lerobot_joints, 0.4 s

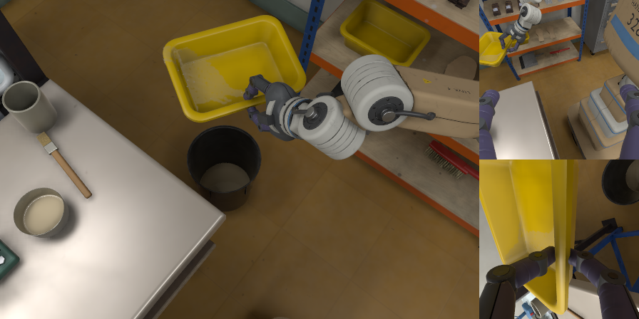R joints 39 58 -39 111 -59 -58 -46, 506 -414 864, 70 -20 -68, -57 42 -71, 0, tips 0 -8 145, 0 7 146. L joints 106 34 -68 78 -84 53 135, 383 101 1163, -27 -80 -54, -94 33 -2, 126, tips 0 75 146, 0 -74 147. Torso joints 457. Camera 278 -80 1516, 24 -33 -91, -78 -62 1
{"right_j1.pos": 39.1, "right_j2.pos": 57.9, "right_j3.pos": -39.3, "right_j4.pos": 111.3, "right_j5.pos": -58.7, "right_j6.pos": -57.8, "right_j7.pos": -45.6, "right_grip.pos": 0, "right_thumb_x.pos": 0.0, "right_thumb_y.pos": -8.2, "right_thumb_z.pos": 145.0, "right_index_x.pos": 0.0, "right_index_y.pos": 7.4, "right_index_z.pos": 145.7, "left_j1.pos": 105.6, "left_j2.pos": 34.1, "left_j3.pos": -67.7, "left_j4.pos": 77.7, "left_j5.pos": -83.5, "left_j6.pos": 53.3, "left_j7.pos": 135.5, "left_grip.pos": 100, "left_thumb_x.pos": 0.0, "left_thumb_y.pos": 74.6, "left_thumb_z.pos": 146.0, "left_index_x.pos": 0.0, "left_index_y.pos": -74.1, "left_index_z.pos": 146.5, "t1.pos": 456.7}

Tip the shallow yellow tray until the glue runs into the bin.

{"right_j1.pos": 52.6, "right_j2.pos": 47.7, "right_j3.pos": -49.7, "right_j4.pos": 116.7, "right_j5.pos": -82.2, "right_j6.pos": -59.3, "right_j7.pos": -24.3, "right_grip.pos": 0, "right_thumb_x.pos": 0.0, "right_thumb_y.pos": 13.6, "right_thumb_z.pos": 132.7, "right_index_x.pos": 0.0, "right_index_y.pos": -22.0, "right_index_z.pos": 129.2, "left_j1.pos": 105.5, "left_j2.pos": 34.2, "left_j3.pos": -67.7, "left_j4.pos": 77.7, "left_j5.pos": -83.5, "left_j6.pos": 53.3, "left_j7.pos": 135.4, "left_grip.pos": 100, "left_thumb_x.pos": 0.0, "left_thumb_y.pos": 74.6, "left_thumb_z.pos": 146.0, "left_index_x.pos": 0.0, "left_index_y.pos": -74.1, "left_index_z.pos": 146.5, "t1.pos": 457.2}
